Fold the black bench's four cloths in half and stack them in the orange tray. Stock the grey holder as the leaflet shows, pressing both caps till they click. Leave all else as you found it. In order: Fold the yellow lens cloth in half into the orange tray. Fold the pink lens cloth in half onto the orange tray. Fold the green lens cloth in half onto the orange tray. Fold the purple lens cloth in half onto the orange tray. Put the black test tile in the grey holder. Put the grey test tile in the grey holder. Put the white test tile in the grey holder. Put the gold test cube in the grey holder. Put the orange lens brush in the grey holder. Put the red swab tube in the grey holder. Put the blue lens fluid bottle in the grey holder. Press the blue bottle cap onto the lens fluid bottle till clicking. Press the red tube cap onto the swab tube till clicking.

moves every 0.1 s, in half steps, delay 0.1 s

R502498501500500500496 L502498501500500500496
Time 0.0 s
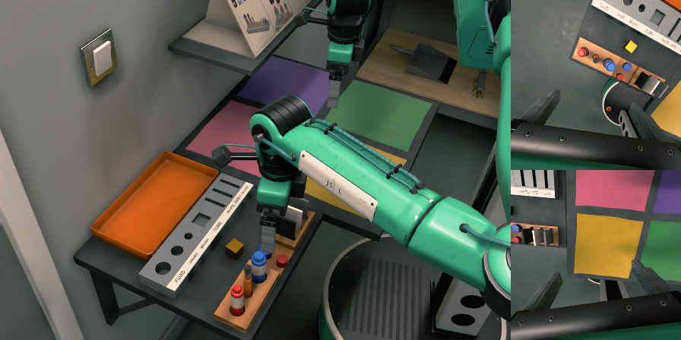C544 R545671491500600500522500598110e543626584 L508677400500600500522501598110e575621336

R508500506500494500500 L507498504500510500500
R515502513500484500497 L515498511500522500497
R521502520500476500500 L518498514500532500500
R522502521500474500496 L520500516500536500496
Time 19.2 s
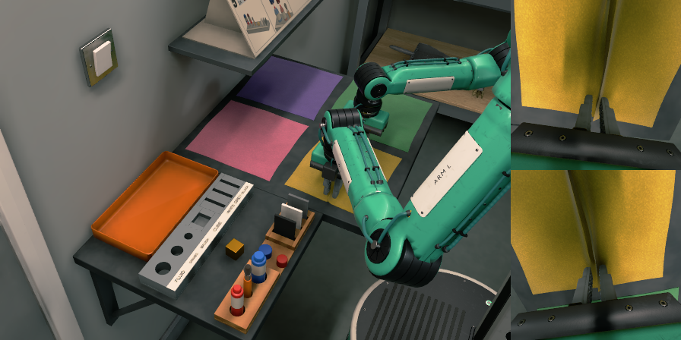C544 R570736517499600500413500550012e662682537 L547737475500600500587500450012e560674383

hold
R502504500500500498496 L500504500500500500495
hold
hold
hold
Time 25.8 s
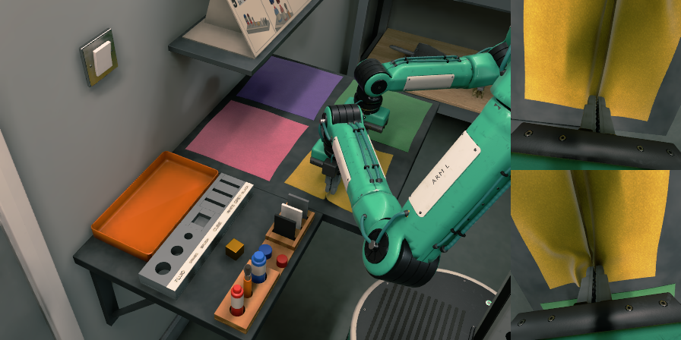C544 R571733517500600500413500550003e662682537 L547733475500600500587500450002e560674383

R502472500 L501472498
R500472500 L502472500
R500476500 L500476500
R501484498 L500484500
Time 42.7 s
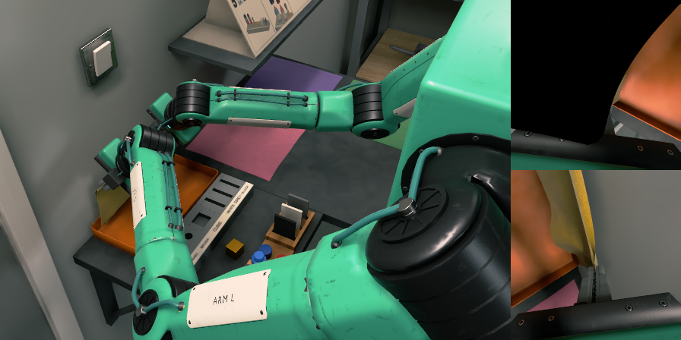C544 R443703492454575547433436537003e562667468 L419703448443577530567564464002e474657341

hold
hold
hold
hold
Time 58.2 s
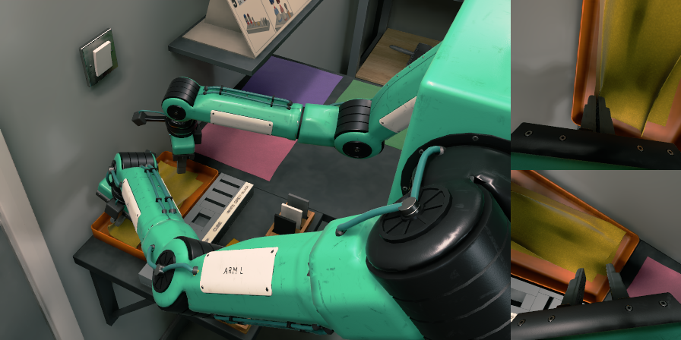C544 R456720482490599513487486598033e553669454 L422731446466592519581539456002e479653355

R512494489491532498500
R514494490493532496500
R512494489493532496500e485500479
R512494491493534498500e487500479
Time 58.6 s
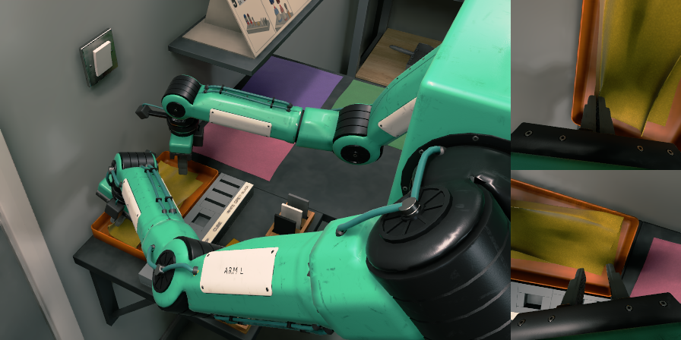C544 R459719480495599509510492599033e552670451 L422731446466592519581539456002e479653355

R514494488491534498503
R514492490493532498500
R514494490493532496500
R512496489491534496500
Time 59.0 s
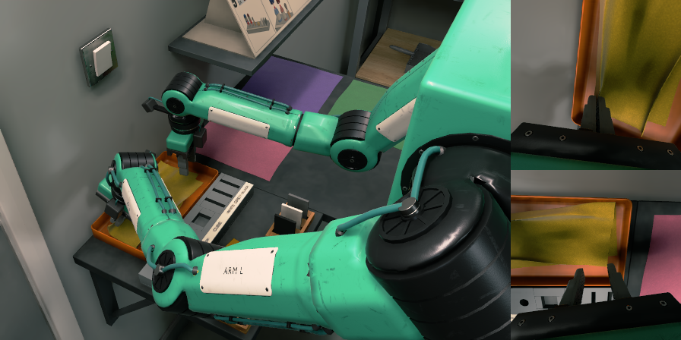C544 R461718479498600504534497594036e551670447 L422731446466592519581539456002e479653355

R510496489493526498500
hold
R503496497500504500500
R502498500
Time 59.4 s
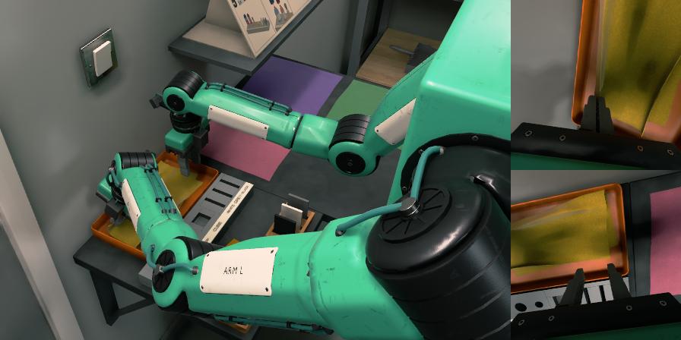C544 R463718477500600500547500588036e550671445 L422731446466592519581539456002e479653355

hold
R502510500500498500497
R506530501
R511546503500500500496
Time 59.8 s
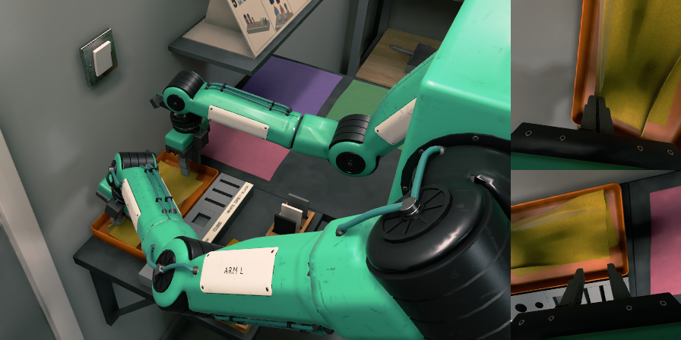C544 R463720478500600500547500588033e551671445 L422731446466592519581539456002e479653355

R511550503
R507544502
R504532501
R502524500
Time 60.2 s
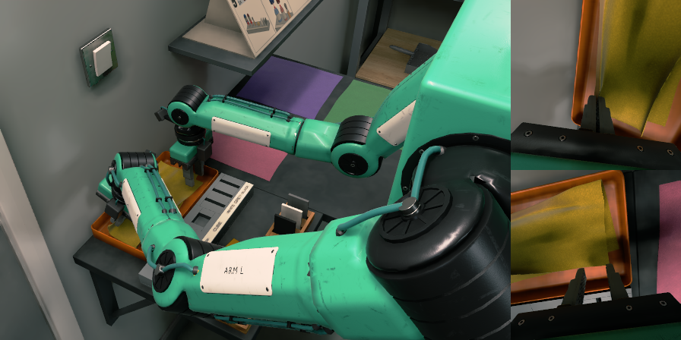C544 R464730478500600499548500588032e552671445 L422731446466592519581539456002e479653355

R502520500
R501516498
hold
hold
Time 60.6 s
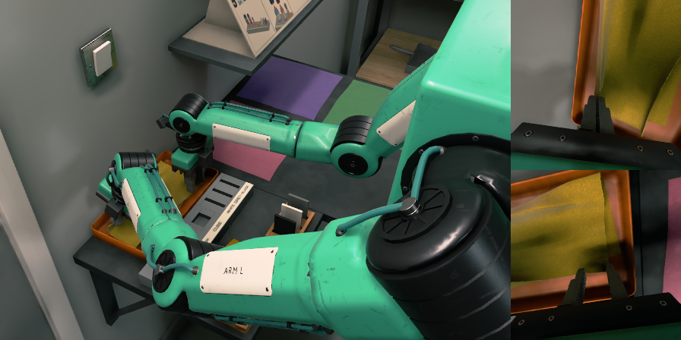C544 R465734478500600500548500588032e552671445 L422731446466592519581539456002e479653355

hold
hold
R502502500
R502504500
R502504500
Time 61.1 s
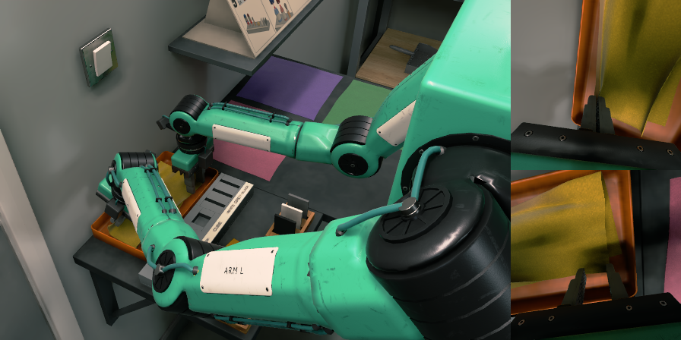C544 R465735478500600500548500588032e552671445 L422731446466592519581539456002e479653355

R501502498
R501504498
hold
L501498498
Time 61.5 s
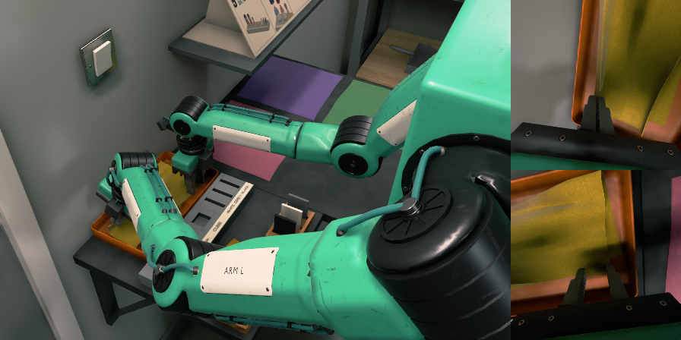C544 R464735478500600500548501588032e552671445 L422731446466592519581539456002e479653355

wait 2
R501504498502500500493
hold
R504502499
R504502499
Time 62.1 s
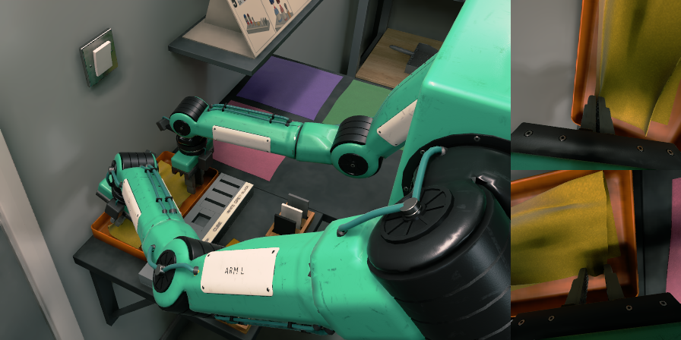C544 R464735478499600500547500588025e552671445 L422731446466592519581539456002e479653355

R504502499500500498494
R504504499
hold
hold
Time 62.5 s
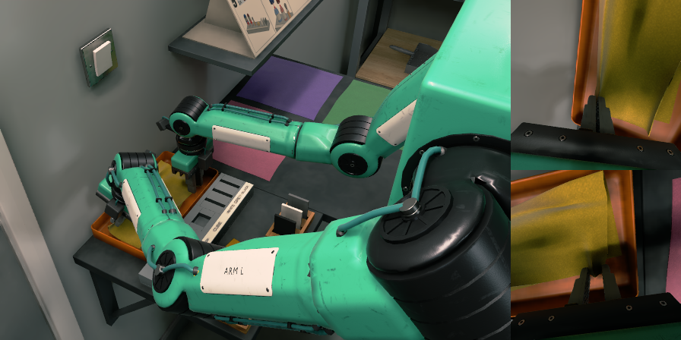C544 R464735478500600500547501588020e551671445 L422731446466592519581539456002e479653355

R504502499500500500494
hold
hold
R504504499
R504504499501500498493
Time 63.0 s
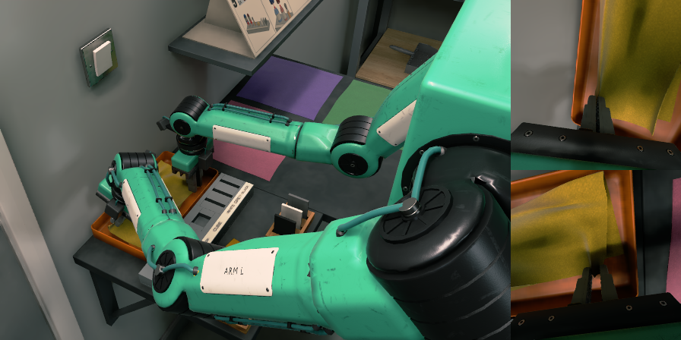C544 R464735478499600499547501588014e552671445 L422731446466592519581539456002e479653355

R504504499501500498493
R504504499501502498495
hold
R504502499500500500500
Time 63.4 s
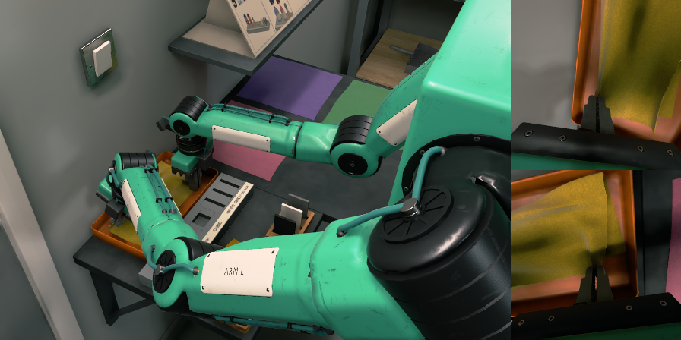C544 R464735478500600500548500588003e551671445 L422731446466592519581539456002e479653355

hold
R504504499
hold
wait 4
R500490500
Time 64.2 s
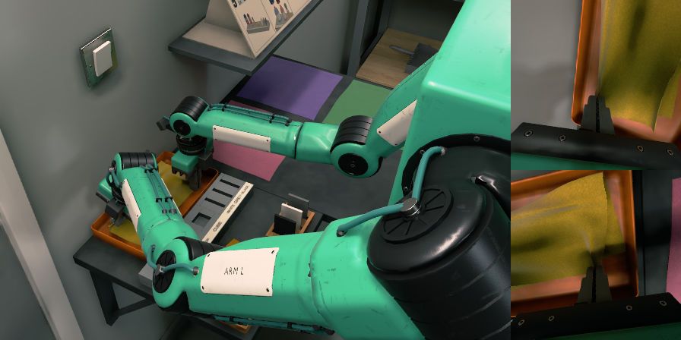C544 R464735478499600500548501588003e552671445 L422731446466592519581539456002e479653355

R497482503501502498500
R493476506
R495474503500502498500
R495472503
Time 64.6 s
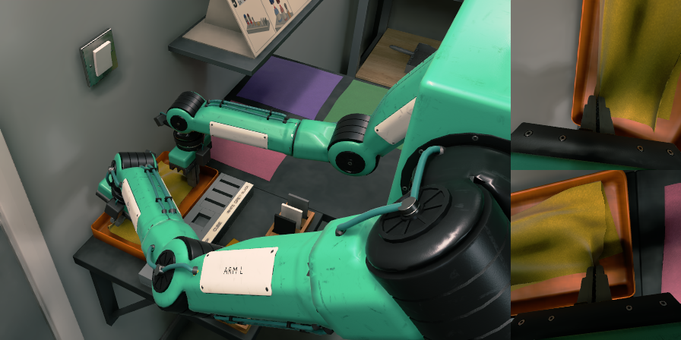C544 R463731480500600500549500587003e550670446 L422731446466592519581539456002e479653355

R493474504
R489482507500504500500
R488490509500506500500
R488496511502508500500
